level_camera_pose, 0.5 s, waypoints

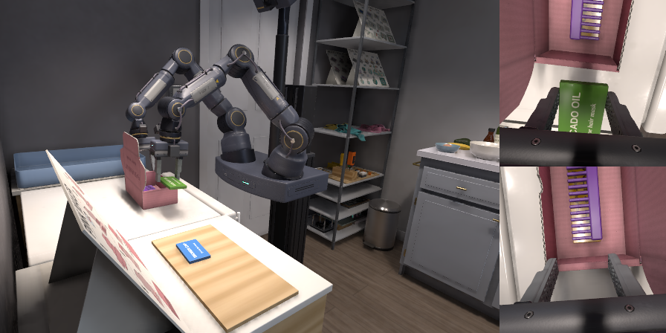R -397 344 1131, 20 94 -28, -81 0 -59, 60. L -254 310 938, -7 100 -5, 80 8 59, 54. Base. Camera 1271, 1 27 96, 100 -5 0
R401586533520594472419500441060 L437578485493600495580508559054 B500500500

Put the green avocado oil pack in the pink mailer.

R401587533520594472419500441060 L411582517493600495580509559050
